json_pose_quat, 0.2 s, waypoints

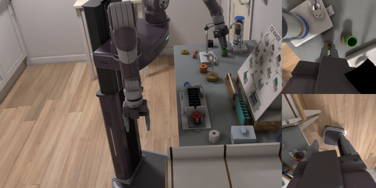R 175 -392 121, 0 0 -100, -94 -35 0, 74. L 329 582 30, 25 -9 -96, -31 -95 1, 13. Base. Camera 694 -1330 993, -38 74 -55, 91 39 -11
{"right": {"position": [0.175, -0.392, 0.121], "rotation": [0.001, 0.820, -0.572, 0.000], "gripper": 0.074}, "left": {"position": [0.329, 0.582, 0.030], "rotation": [0.026, 0.979, -0.153, 0.131], "gripper": 0.013}, "base": [0.000, 0.000, 0.000]}

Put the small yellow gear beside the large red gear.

{"right": {"rotation": [0.004, 0.821, -0.571, 0.006]}, "left": {"position": [0.316, 0.526, 0.126], "rotation": [0.017, 0.987, -0.094, 0.130], "gripper": 0.000}}
